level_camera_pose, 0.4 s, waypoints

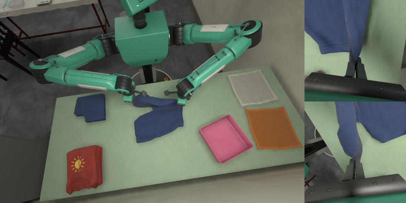R -165 742 363, 2 98 17, -13 17 -98, 3. L 130 811 357, 2 100 8, 19 -8 98, 4. Base. Camera 947, -6 91 40, 100 6 0
R459686341502598517487517402003 L532703339502600508519492598004 B500500500

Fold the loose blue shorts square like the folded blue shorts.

R459686325500597524498524403000 L533705333501598517509483598006
